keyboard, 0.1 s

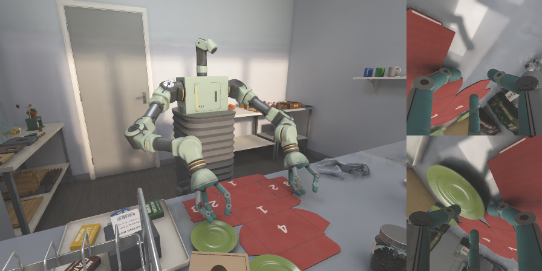R 33 418 542, 35 77 -54, 65 22 73, 50, tips 0 -33 146, 29 16 146, -29 16 147. L 381 422 682, 14 77 -63, 97 -22 -5, 49, tips 0 33 147, 28 -16 147, -28 -16 147. Base. Camera 1238, -1 27 96, 100 2 0

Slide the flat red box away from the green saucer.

R> d2 f1 w2 L> a5 f1 w2
